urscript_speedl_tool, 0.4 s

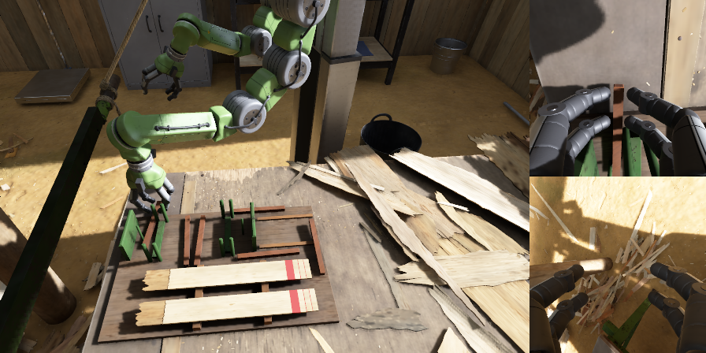R -384 573 1040, -57 82 -3, 74 52 42, 73, tips 18 -45 147, 18 44 146, -18 44 146, -18 -44 146. L -309 684 602, 0 100 0, 100 0 -2, 17, tips 18 17 146, 18 -16 146, -18 -16 146, -18 16 146. Base. Camera 1438, 0 69 72, 100 0 0

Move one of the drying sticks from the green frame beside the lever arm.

speedl(in_tool([0.000, 0.000, 0.000, 0.00, 0.00, 0.00]), a=5) # right
rq_move(107) # right
set_thumb([0.000, 0.000, 0.000]) # right
set_index([0.000, 0.000, 0.000]) # right
set_middle([0.000, 0.000, 0.000]) # right
set_ring([0.000, 0.000, 0.000]) # right
speedl(in_tool([-0.001, 0.001, 0.010, 0.00, 0.00, 0.00]), a=5) # left
rq_move(208) # left
set_thumb([0.000, 0.008, 0.003]) # left
set_index([0.000, -0.012, 0.003]) # left
set_middle([0.000, -0.009, 0.003]) # left
set_ring([0.000, 0.012, 0.003]) # left
set_base([0.000, 0.000, 0.000])
